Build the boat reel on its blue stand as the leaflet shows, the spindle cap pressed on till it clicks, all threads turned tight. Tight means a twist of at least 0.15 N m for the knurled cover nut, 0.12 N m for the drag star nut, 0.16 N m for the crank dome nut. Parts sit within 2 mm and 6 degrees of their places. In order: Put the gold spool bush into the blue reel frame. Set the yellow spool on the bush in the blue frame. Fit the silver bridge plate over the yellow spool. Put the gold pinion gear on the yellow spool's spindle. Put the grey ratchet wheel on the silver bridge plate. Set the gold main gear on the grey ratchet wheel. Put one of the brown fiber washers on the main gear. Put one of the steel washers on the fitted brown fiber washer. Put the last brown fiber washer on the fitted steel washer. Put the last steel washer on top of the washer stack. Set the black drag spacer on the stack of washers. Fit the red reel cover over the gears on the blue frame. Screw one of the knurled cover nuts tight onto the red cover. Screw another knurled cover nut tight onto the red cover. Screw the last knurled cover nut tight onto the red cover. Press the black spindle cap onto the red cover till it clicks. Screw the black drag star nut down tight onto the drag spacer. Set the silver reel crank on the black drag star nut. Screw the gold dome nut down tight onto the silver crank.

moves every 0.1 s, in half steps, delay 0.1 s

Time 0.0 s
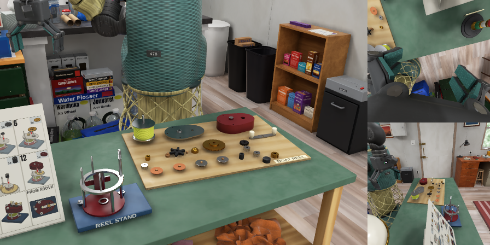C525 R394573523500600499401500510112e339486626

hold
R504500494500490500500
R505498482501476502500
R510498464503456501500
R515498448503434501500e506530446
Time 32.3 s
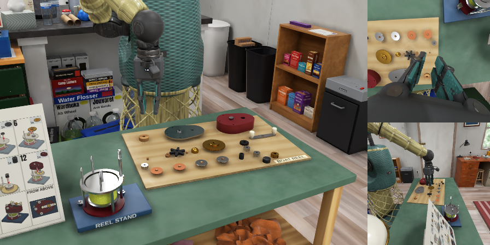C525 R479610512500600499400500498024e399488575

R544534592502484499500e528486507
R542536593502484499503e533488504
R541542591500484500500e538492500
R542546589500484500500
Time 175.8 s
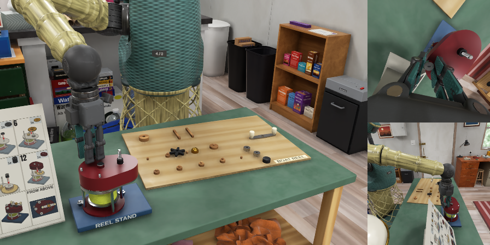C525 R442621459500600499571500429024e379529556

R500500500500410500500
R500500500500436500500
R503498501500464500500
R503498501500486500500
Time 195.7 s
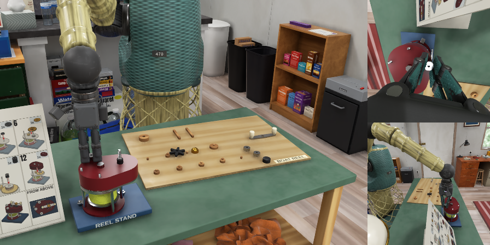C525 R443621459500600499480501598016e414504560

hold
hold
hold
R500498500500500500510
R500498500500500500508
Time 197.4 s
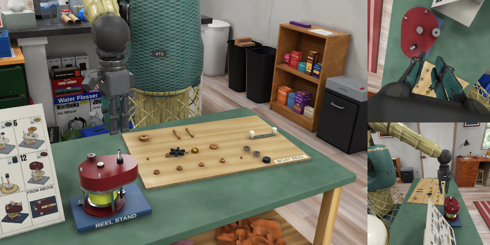C525 R461605470499600499446501584024e416494568

R594508557502462499500
R592514558502464499500
R592518558500464500503e532498502
R591522557500464500500
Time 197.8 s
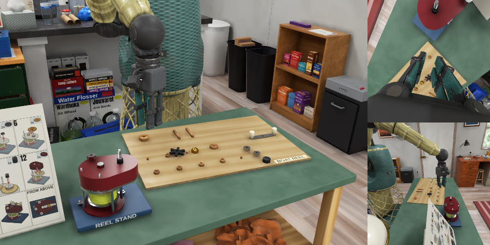C525 R481607482500600499425500566024e423490570

R591522557502464499500
R591522557502464499500
R593522556500464500500e539508497
R591522557500464500500
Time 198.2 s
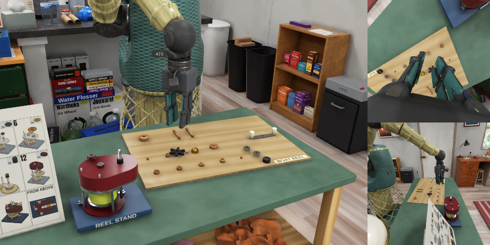C525 R501612494499600499410500543027e432491571

R591522557502464499500
R591524557502462499500
R591526557499462498500e547516496
R590528555499464498500e546520494
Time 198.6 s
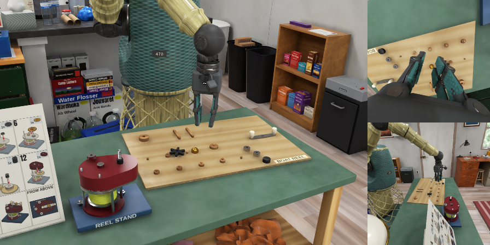C525 R521617506499600499401499516027e442493570

R588530556500464500503e550526494
R587538554500464500500
R585544553502464499500
R580552548502464499500
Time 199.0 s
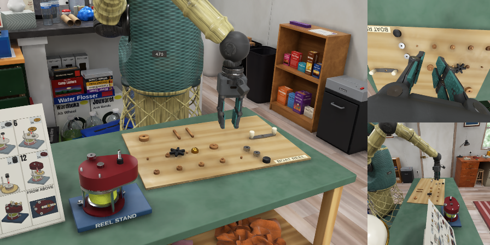C525 R542626519499600499401499486030e456500569

R572562545500464500500
R559570536499466498500e545550483
R541572527499470498500e532552478
R519558513499478498500
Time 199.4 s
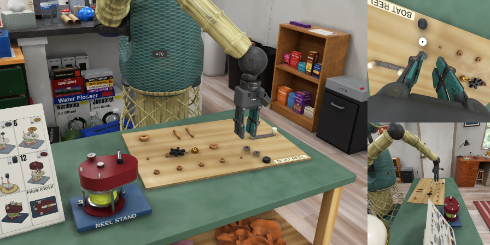C525 R555638526499600499407499464030e465508567

R507538506499486498500
R501516502
hold
hold
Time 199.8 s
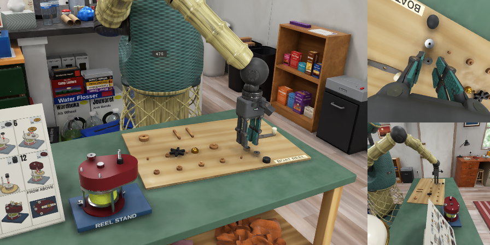C525 R556646527500600499410499456030e468514564

hold
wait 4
R500508500e496512491
R503516501e492524484
R503524501503500501500e490532478
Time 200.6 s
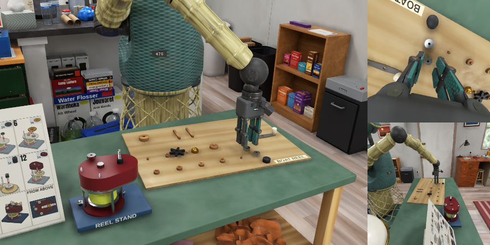C525 R556646527500600499410500456030e468515564

R502526499e497528484
R501522502500500500500e500518491
R501514502e501508497
Re502502499
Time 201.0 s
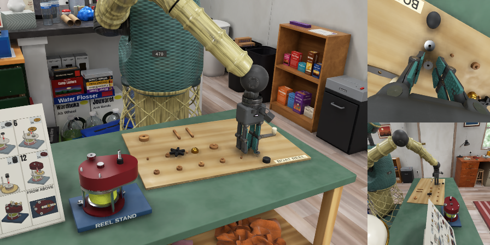C525 R557651527500600500410500456030e467520560

hold
R500500500500500500478
hold
hold
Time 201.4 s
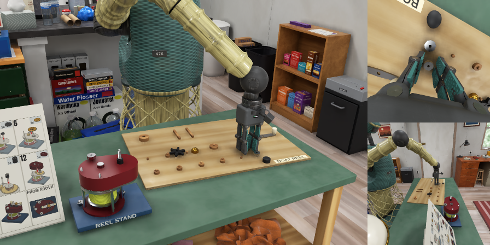C525 R557652527500600500410500456030e467521560

hold
hold
hold
R501488502
R498470501500498500500
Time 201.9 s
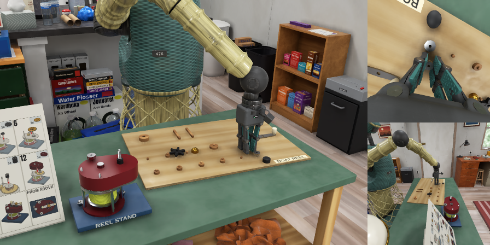C525 R557652527500600500410500456016e467520560

R491444495500484500500
R482424486500468500500
R462418471500458500500e429474490
R444422462502454499500
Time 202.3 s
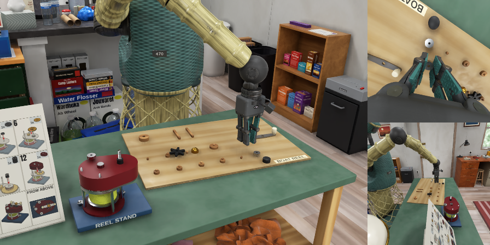C525 R555641526500600499416499446016e462515561

R430434451503452501500
R423444446501450502500
R422454442500450500500e409504481
R416460440500450500500e409510481
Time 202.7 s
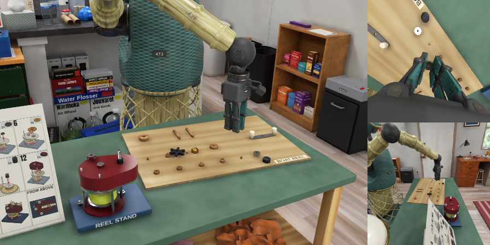C525 R539625515500600499444500417016e438512557

R414468439500450500500e413514484
R414472439501450502500e418516486
R415474438499450503500e422518488
R415476436498450501500e423518492
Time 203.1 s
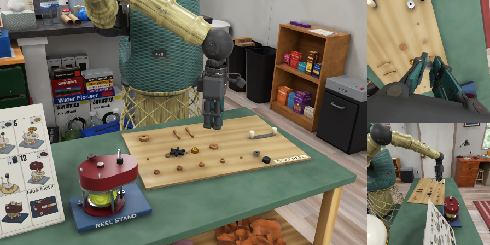C525 R520619502500600500479500402016e419516554

R414478439500450500500e427520495
R413478437500450500500e431522495
R413476437501450502500e435522498
R414476439501450502500e440522500
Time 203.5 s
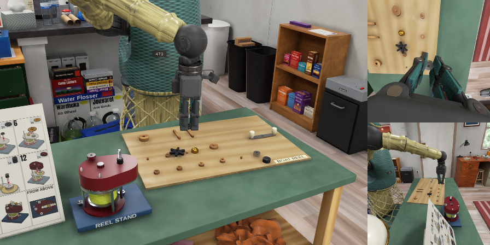C525 R503614490500600500511499401016e407519553

R415478438498450501500e445522500
R415478436498450501500e447522501
R413476437500450500500e452522501
R414478439500450500500e456524501
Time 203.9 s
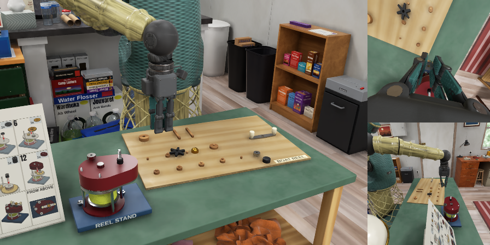C525 R482609475500600499551500414016e392525553

R413482437498450501500e461524501
R413484437498450501500e467524500
R415488436500450500500e472528498
R412496435498450501500e478530495
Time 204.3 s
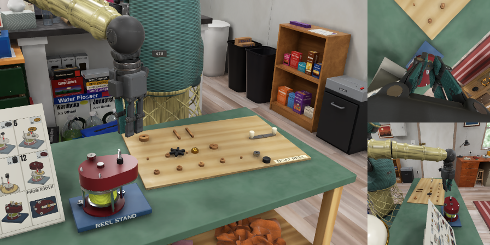C525 R465605463500600499576500435016e386529553

R412508435498450501500e481534493
R419522441498452501500e487538491
R433542452498454501500e490540489
R450558464499460503500e493544490
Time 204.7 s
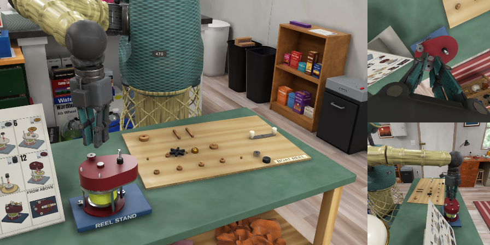C525 R444608449500600500596500470016e381539551

R473552480499470503500
R493536494498482501500
R503516501498492501500
hold
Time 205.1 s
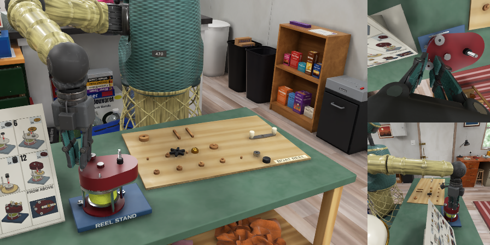C525 R439617445499600500599500489016e381544550

hold
hold
R500500500
hold
R501502502
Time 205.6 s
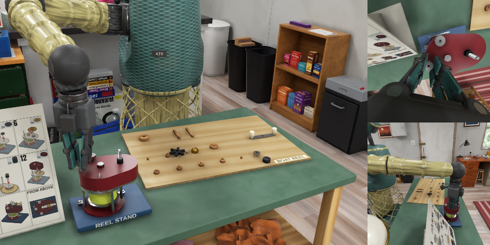C525 R439618445499600499599501490016e381545550

R501504502
R501504502
R503504501
R503504501
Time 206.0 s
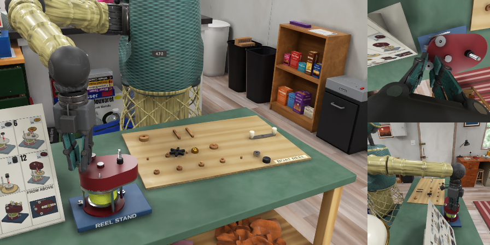C525 R439619445499600499599501490016e381545550

R500504500
R500504500
R500504500
R501504502
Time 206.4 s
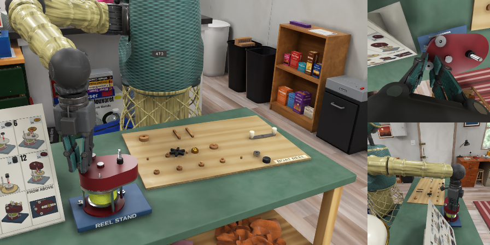C525 R439620445499600499599501490016e381545550

R501504502
R500504500
R500506500
R500508500
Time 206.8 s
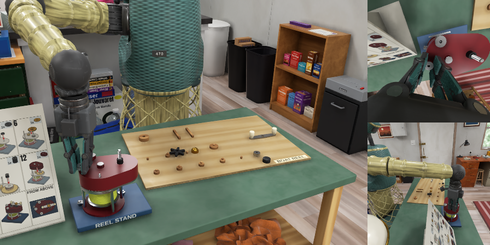C525 R439621445499600499599501490016e381546549

R500510500
R500500500
hold
hold
hold
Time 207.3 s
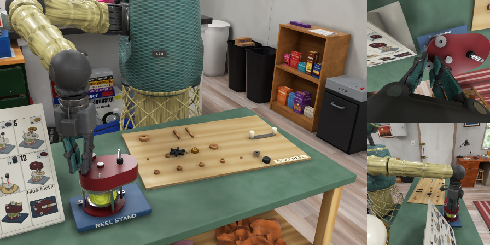C525 R439621445499600499599501490016e381545549

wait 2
R500500500500502500500
R500500500499514498500
R500502500499534498500
R500502500500564500500
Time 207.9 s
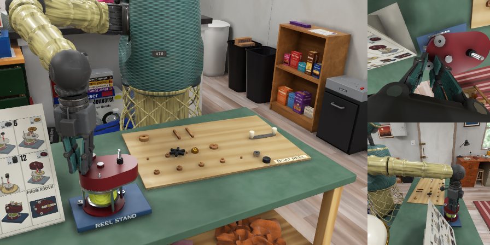C525 R439621445500600499598500482016e381545550

R500502500500590500500e504490503
R500502500500602500500
R500502500500604500500
R500502500500604500500e508484503
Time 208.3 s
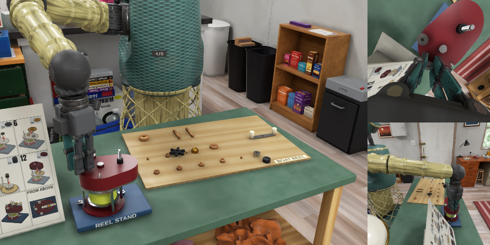C525 R439621445500600499559499419016e383541550

R500502500500604500500
R500502500500604500500e508486503
R500502500500606500500
R500502500500606500500
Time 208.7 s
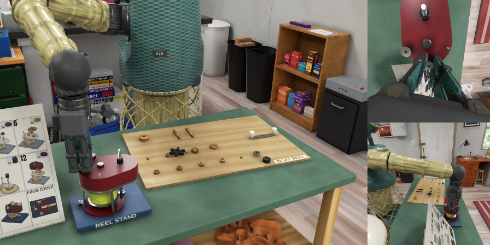C525 R439621445500600499486499401016e385538550

R500502500500604500500e512482503
R498502501500606500500
R498502501500608500500e512482503
R500502500500608500500
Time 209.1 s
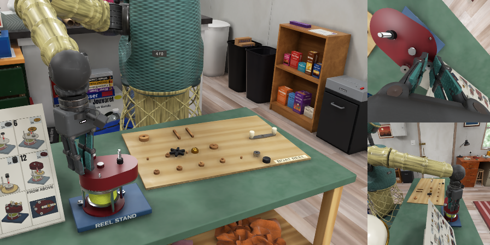C525 R439621445500600499426499433016e387535551

R500502500500610500500e517480503
R500502500500610500500
R498502501500610500500e519480502
R498502501500610500500
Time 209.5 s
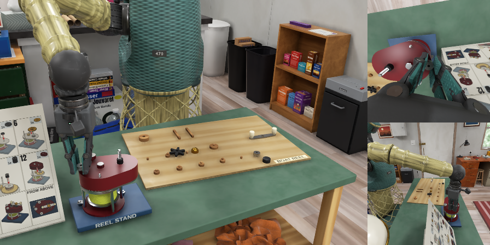C525 R439621445500600499400500508016e391530551

R498502501500610500500
R498502501500610500500e523480502
R498502501500610500500
R498502501500610500500
